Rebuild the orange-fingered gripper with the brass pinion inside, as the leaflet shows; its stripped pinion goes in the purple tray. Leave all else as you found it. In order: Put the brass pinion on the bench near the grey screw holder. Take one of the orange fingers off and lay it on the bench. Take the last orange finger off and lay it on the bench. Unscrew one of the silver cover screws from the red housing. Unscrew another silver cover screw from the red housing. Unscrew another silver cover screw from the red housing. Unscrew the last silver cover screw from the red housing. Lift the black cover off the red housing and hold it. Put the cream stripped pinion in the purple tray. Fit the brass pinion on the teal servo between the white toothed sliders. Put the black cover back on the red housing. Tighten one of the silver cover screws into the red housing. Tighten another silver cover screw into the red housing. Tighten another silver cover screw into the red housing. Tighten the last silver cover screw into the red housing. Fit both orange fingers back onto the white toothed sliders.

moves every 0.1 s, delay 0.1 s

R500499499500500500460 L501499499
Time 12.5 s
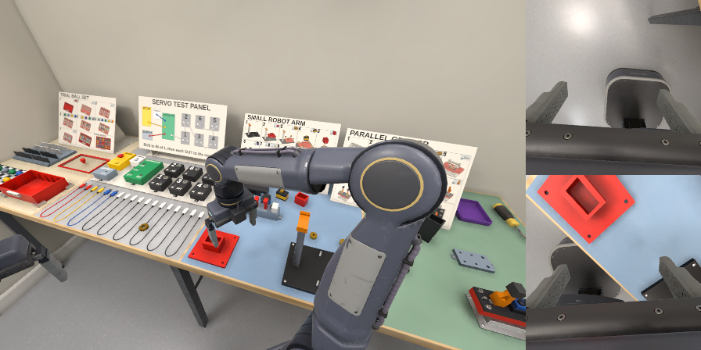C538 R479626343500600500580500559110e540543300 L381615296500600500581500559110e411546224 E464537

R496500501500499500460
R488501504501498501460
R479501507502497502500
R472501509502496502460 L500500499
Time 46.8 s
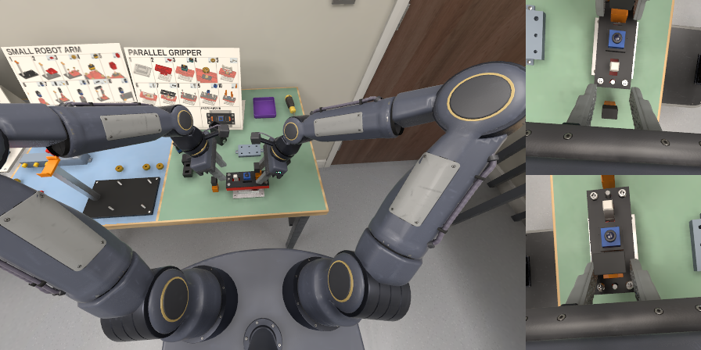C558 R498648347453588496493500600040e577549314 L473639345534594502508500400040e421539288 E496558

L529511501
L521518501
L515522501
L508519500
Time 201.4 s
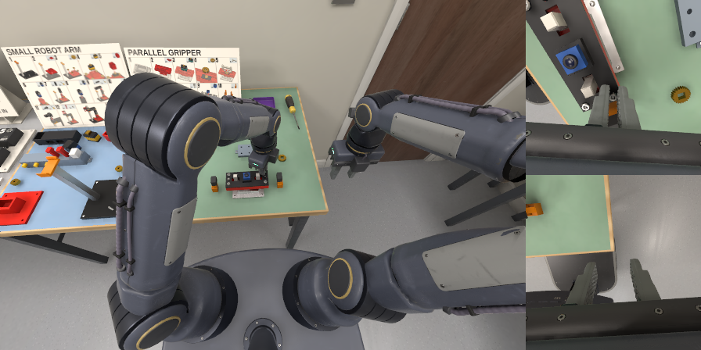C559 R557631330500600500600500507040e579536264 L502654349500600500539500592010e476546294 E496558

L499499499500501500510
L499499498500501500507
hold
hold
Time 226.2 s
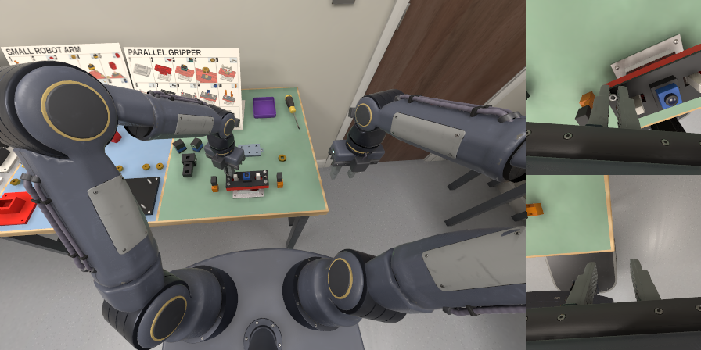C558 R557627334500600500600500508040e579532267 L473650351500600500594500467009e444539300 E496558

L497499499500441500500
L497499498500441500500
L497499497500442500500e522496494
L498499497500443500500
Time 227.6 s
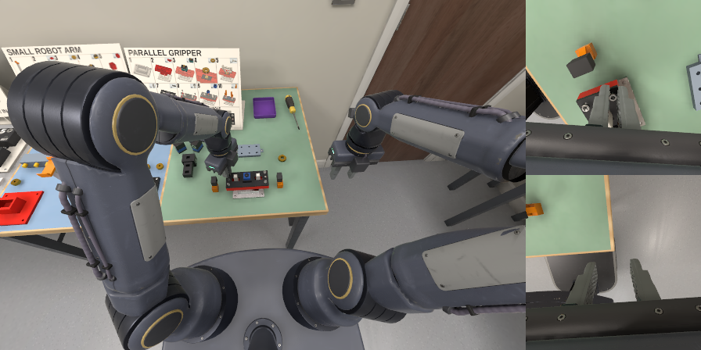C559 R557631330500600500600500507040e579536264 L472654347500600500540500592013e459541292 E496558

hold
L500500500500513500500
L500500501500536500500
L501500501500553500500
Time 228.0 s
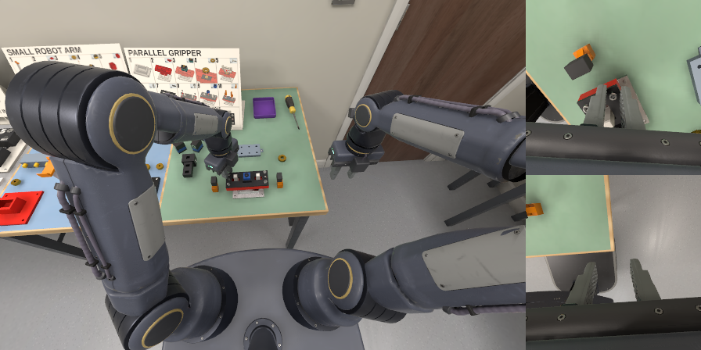C559 R557631331500600500600500507040e579536265 L472654347500600500552500585016e459541293 E496558

L502499501500559500500
L502499501500559500500
L502499500500557500500
L503500499500558500500
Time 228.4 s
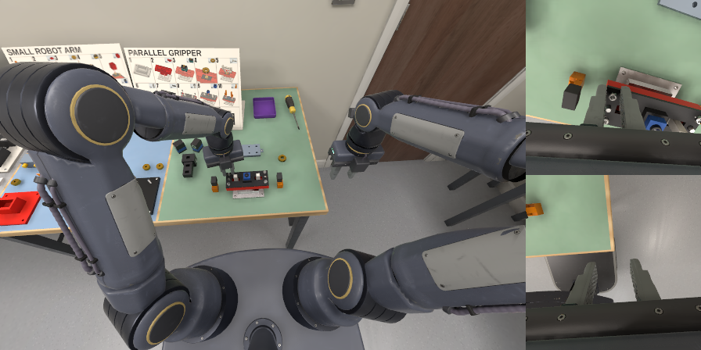C559 R557631331500600500600500507040e579536265 L473654348500600500599500516016e451542295 E496558

L503499498500558500500
L502499498500558500500
L502499497500558500500
L501500497500546500500
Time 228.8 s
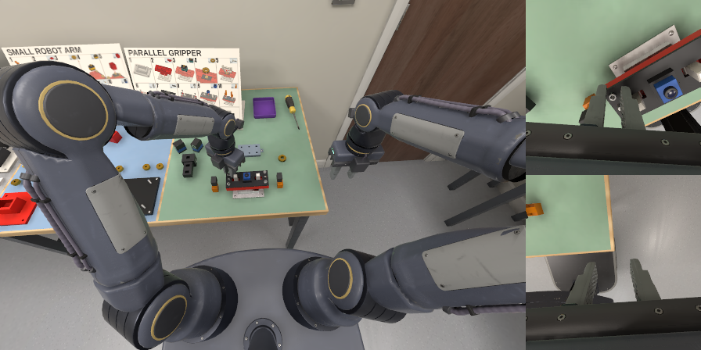C559 R557631330500600500600500507040e579536264 L474654348500600500577500436016e443543298 E496558

L500500498500524500500
hold
hold
hold
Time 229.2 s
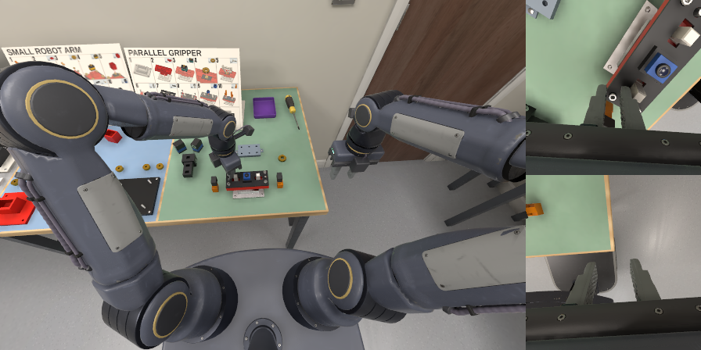C559 R557631330500600500600500507040e579536264 L474654347500600500553500415016e440544299 E496558

L500499499500499500490
hold
hold
hold
hold
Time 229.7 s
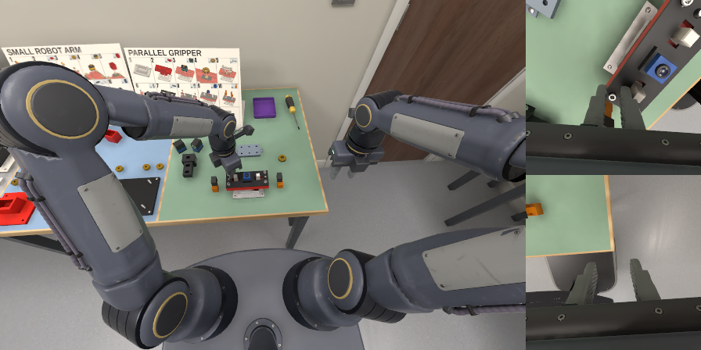C559 R557631330500600500600500507040e579536264 L474654347500600500554500416016e440544299 E496558

hold
L500500499500487500500
L499500500500464500500
L498500501500448500500
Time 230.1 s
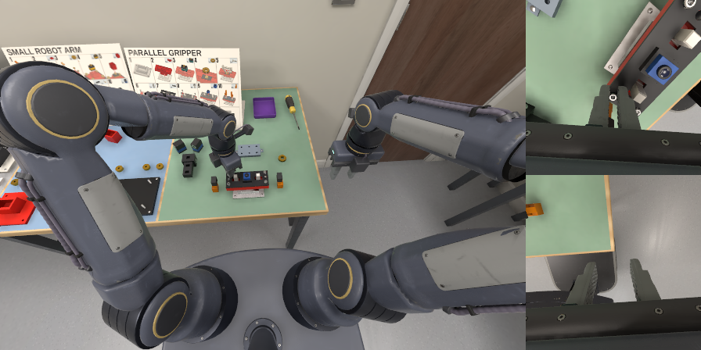C559 R557631330500600500600500507040e579536264 L474654347500600500559500420009e441544298 E496558

L497500500500442500500
L497500500500441500500
L497500499500442500500
L497500499500441500500
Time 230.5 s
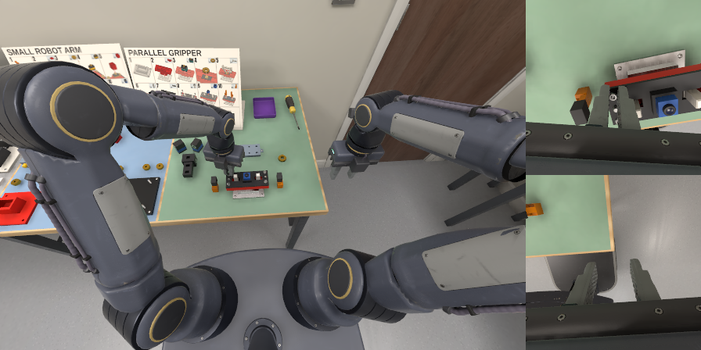C559 R557631330500600500600500507040e579536264 L473654348500600500599500487009e447543297 E496558

L497500498500442500500
L497500497500441500500
L498500497500441500500
L498500497500455500500
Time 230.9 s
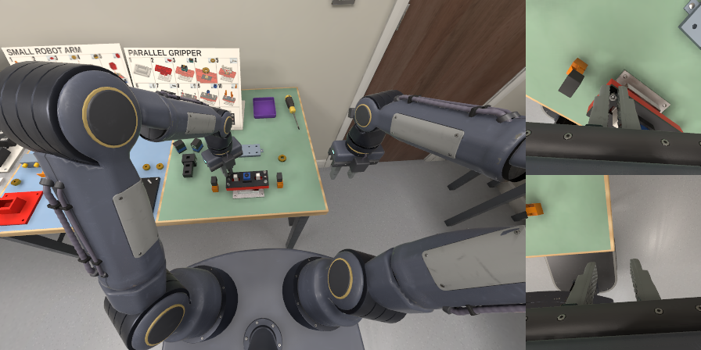C559 R557631331500600500600500507040e579536265 L472654348500600500574500568009e454541294 E496558

L499500498501478500500
hold
hold
L500500499500501500510
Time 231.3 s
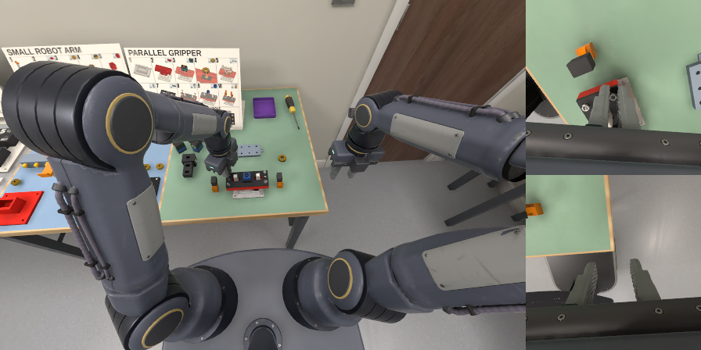C559 R557631331500600500600500507040e579536265 L472654347500600500540499592009e458541292 E496558

L500500499500500500507
L500500499500500500500
hold
hold
hold
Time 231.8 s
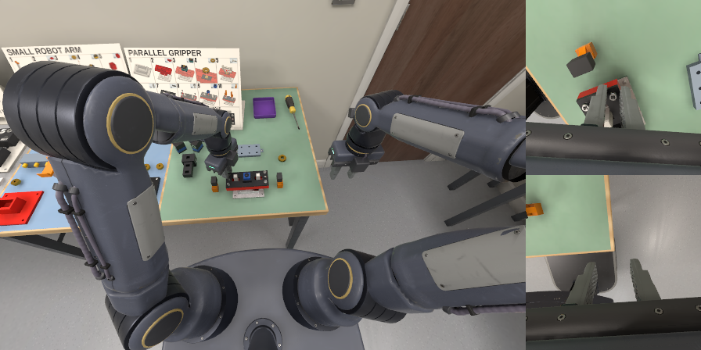C559 R557631331500600500600500507040e579536265 L472654347500600500540500592016e458541293 E496558

L499499499500504500500
L500499500500524500500
L501499501500546500500
L502499502500556500500
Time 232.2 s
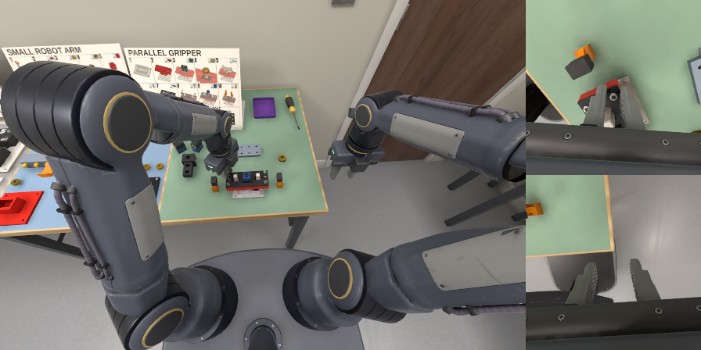C559 R557631330500600500600500507040e579536265 L472654347500600500553500585016e457541293 E496558

L502499502500558500500
L502499500500559500500
L502500499500559500500
L503500498500559500500
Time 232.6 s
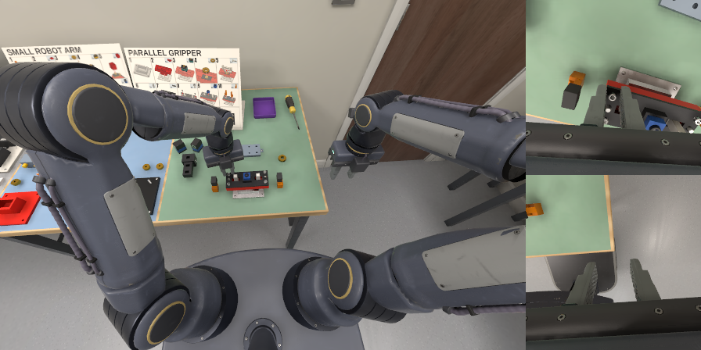C559 R557631331500600500600500507040e579536264 L473654348500600500598500517016e449542296 E496558

L503499499500558500500
L502499498500559500500
L501499497500555500500
L501500497500534500500
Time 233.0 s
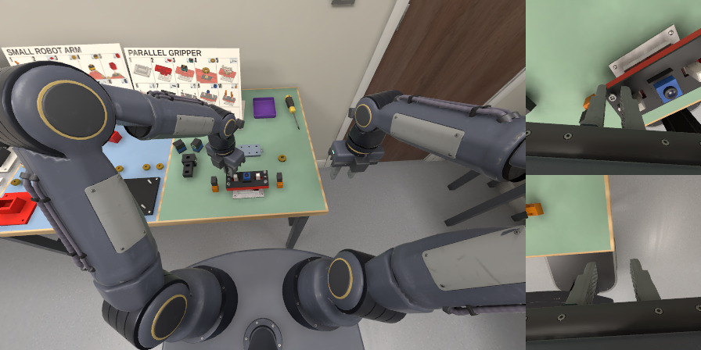C559 R557631330500600500600500507040e579536264 L474654348500600500576500436016e442544298 E496558

L500500499500513500500
hold
hold
L500499499500499499490
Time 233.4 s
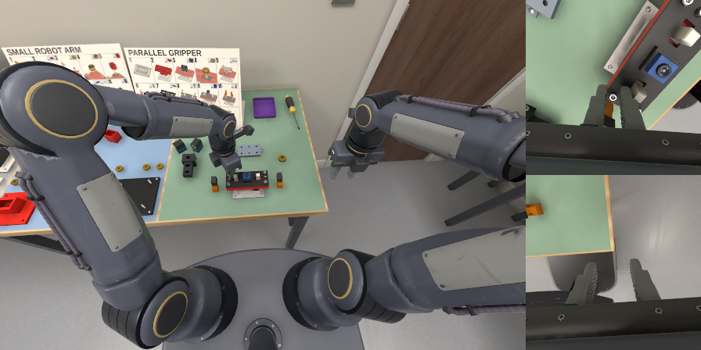C559 R557631330500600500600500507040e579536264 L474654347500600500553500415016e440545299 E496558

hold
hold
hold
hold
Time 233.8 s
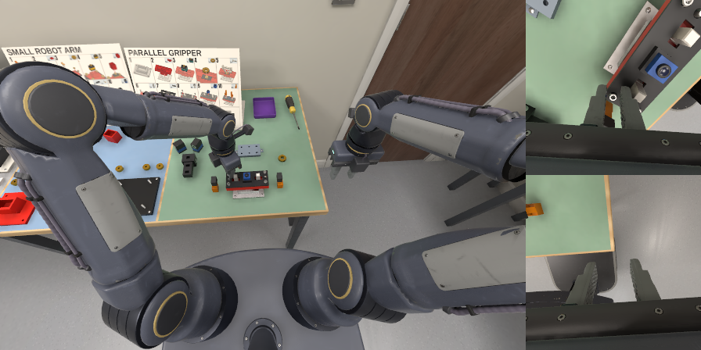C559 R557631330500600500600500507040e579536264 L474654347500600500554499416016e439545299 E496558

hold
L500500499501496500500
L499499500501476500500
L498499501500455500500
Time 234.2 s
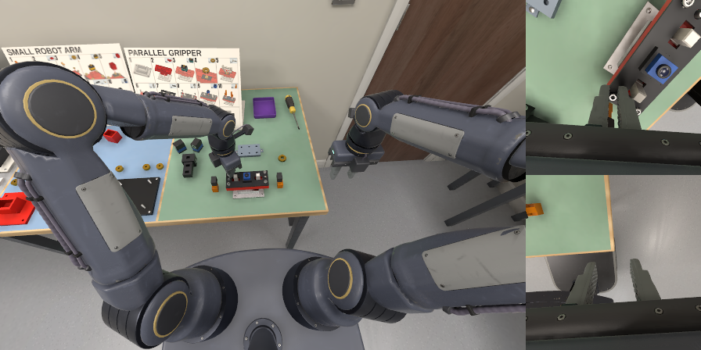C559 R557631330500600500600500507040e579536264 L474654347500600500556500417010e439545299 E496558

L498499500499444500500e520496495
L497499500500442500500
L497499499500442500500
L497499499500441500500
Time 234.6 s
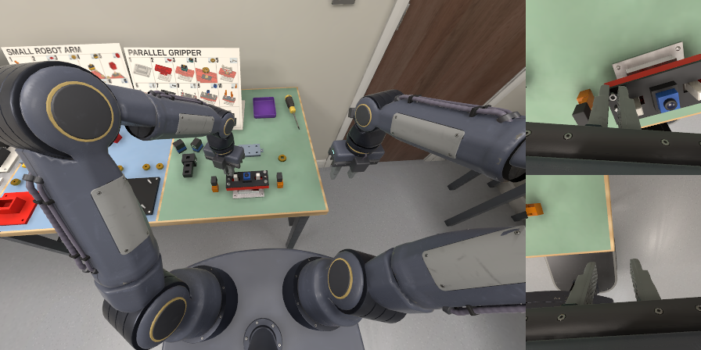C559 R557631330500600500600500507040e579536264 L473654348500600500597500477010e446542296 E496558

L497499498500441500500
L497499498500443500500
L498499497499443500500
L498499497500445500500
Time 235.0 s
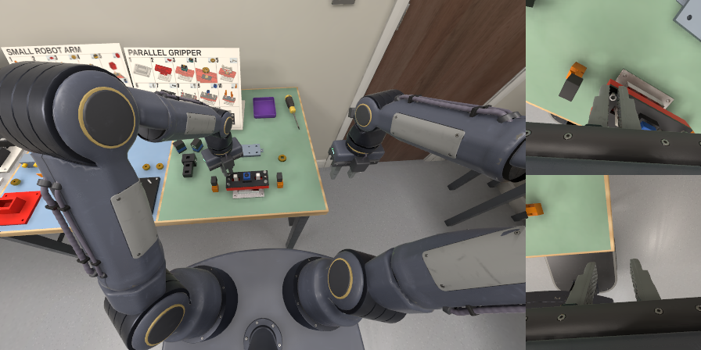C559 R557631330500600500600500507040e579536264 L472654348500600500581500559010e454541294 E496558

L499499497500465500500
L500499498500488500500
L500499499
hold
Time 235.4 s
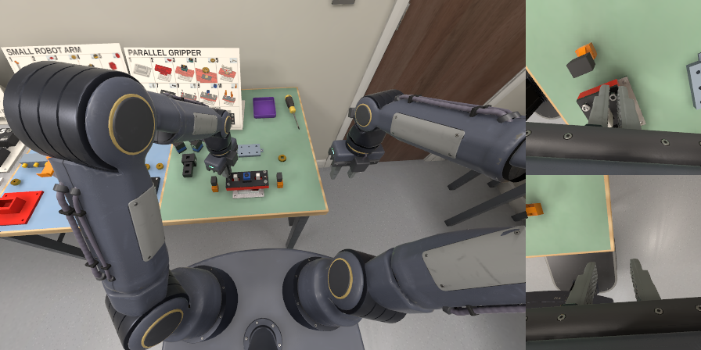C559 R557631330500600500600500507040e579536264 L472654347500600500540500592010e459541292 E496558

L500499499500501500510
L500499499500500500506
hold
hold
hold
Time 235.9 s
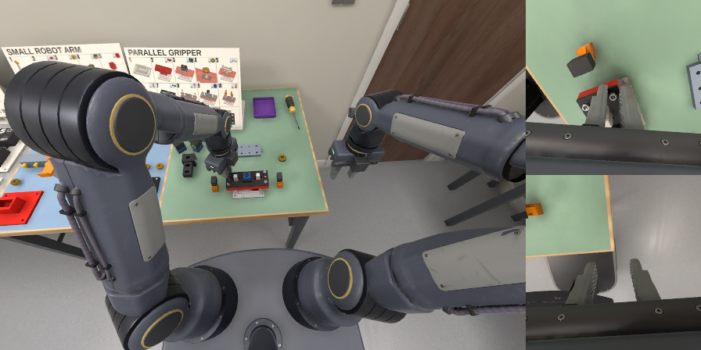C559 R557631330500600500600500507040e579536264 L472654347500600500540500592019e459541292 E496558

hold
L499500499500504500500
L500500500500524500500
L501500501500546500500
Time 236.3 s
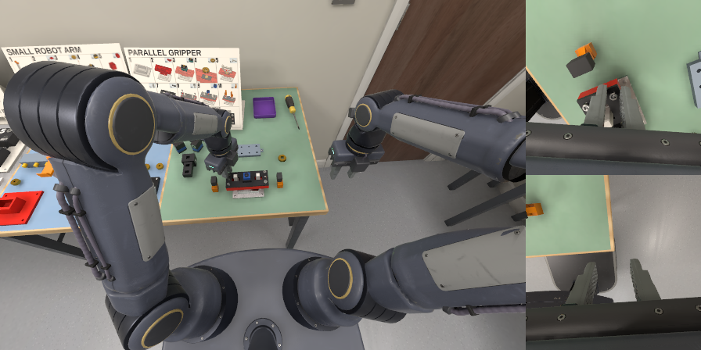C559 R557631331500600500600500507040e579536264 L472654347500600500545500589016e459541292 E496558

L501499502500557500500
L502499501500559500500
L502499500500558500500
L502500499500558500500
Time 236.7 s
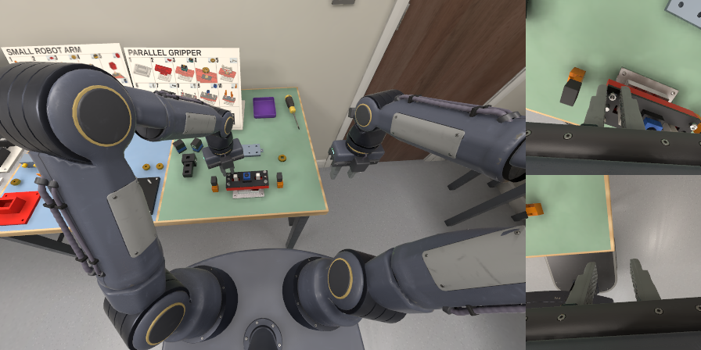C559 R557631330500600500600500507040e579536264 L473654348500600500596500527016e451541295 E496558

L502499499500558500500
L503499498500558500500
L503499498500558500500
L502500497500554500500
